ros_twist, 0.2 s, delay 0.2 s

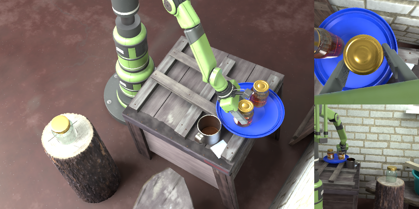R 508 402 635, 28 56 -78, 94 -34 9, 70. Camera 1054 43 1756, -49 3 -87, 11 99 -3

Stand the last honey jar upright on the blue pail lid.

twist: {linear: {x: 0.000, y: 0.000, z: 0.000}, angular: {x: 0.00, y: 0.00, z: 0.00}}
gripper: {position: 0.087}
